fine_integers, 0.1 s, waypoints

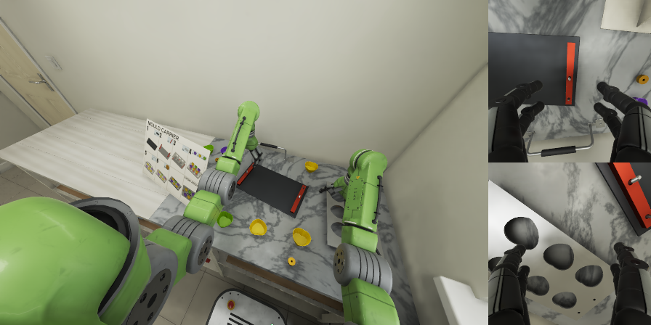R 588 -209 63, 0 0 -100, 77 64 0, 126, tips 18 -74 147, 18 74 147, -18 74 147, -18 -75 147. L 648 219 123, 0 0 -100, 18 98 0, 81, tips 18 48 147, 18 -48 147, -18 -48 147, -18 48 147. Base. Head 21 46. Camera 110 29 686, 65 25 -72, 36 -93 0
58776,-20910,6289,13291,28402,-16,12610,1846,-7375,14705,1842,7444,14714,-1842,7441,14683,-1842,-7451,14695,64774,21883,12310,2785,31268,36,8066,1843,4845,14703,1842,-4822,14666,-1842,-4842,14672,-1842,4806,14665,0,0,0,3656,7970

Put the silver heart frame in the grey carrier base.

58779,-22980,6054,20213,23990,-33,12610,1845,-7421,14700,1842,7435,14720,-1842,7449,14689,-1842,-7443,14701,64806,21911,12291,2661,31237,90,8081,1843,4863,14702,1842,-4859,14665,-1842,-4879,14670,-1842,4843,14664,60,12,4,3656,7971
